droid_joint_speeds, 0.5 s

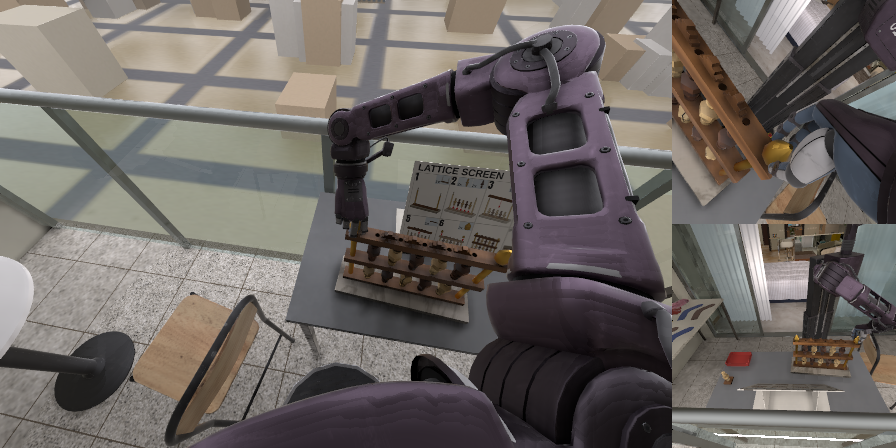R joints 109 32 -130 94 135 -78 -129, 415 -141 283, 8 -1 -100, -98 17 -8, 17, tips 10 25 104, 22 56 105, 2 53 104, -9 34 53, -17 33 48. Torso joints 812. Base. Head -15 54. Camera 123 -21 723, 56 -15 -81, -25 -97 0

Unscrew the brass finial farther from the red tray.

[0.19, -0.34, -0.25, 0.13, -0.24, -0.08, -0.94, 0.94, -0.006, -0.051, 0.031, 0.002, 0.028, 0.012, 0.001, 0.024, 0.016, 0.000, 0.000, -0.006, -0.001, 0.002, -0.005, -0.001, 0.000, 0.000, 0.000, 0.00, 0.00]
